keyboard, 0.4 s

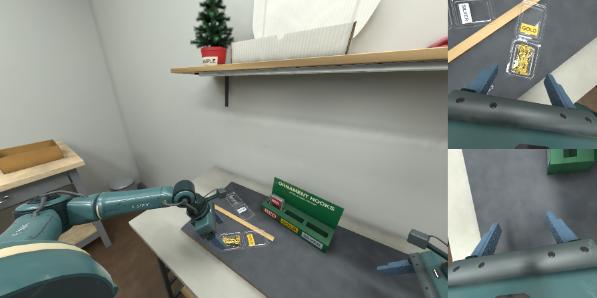R 390 447 185, -40 87 29, 59 0 81, 82. L -10 474 352, 50 87 6, 11 0 -99, 85. Base. Camera 548, 0 41 91, 100 0 0

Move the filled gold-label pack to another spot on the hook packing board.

L> d3 f17
